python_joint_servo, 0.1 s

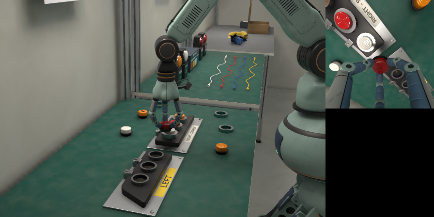R joints -16 30 107 -4 36 -88, 449 132 906, 0 -1 -100, -30 95 -1, 33, tips 0 -23 146, 22 13 146, -21 12 146. Torso joints 291. Base. Camera 160 1222 1368, 25 -91 -34, -96 -27 1
arm.servo_j([-0.282, 0.529, 1.870, -0.074, 0.634, -1.540])
arm.gripper.move(0.033)
arm.move_thumb(0.000, -0.023, 0.146)
arm.move_index(0.022, 0.013, 0.146)
arm.move_middle(-0.021, 0.012, 0.146)
torso.move(0.291)
base.move(0.000, 0.000, 0.000)

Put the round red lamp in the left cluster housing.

arm.servo_j([-0.401, 0.575, 1.785, -0.081, 0.672, -1.576])
arm.gripper.move(0.018)
arm.move_thumb(0.000, -0.007, 0.139)
arm.move_index(0.002, 0.001, 0.136)
arm.move_middle(-0.001, 0.000, 0.136)
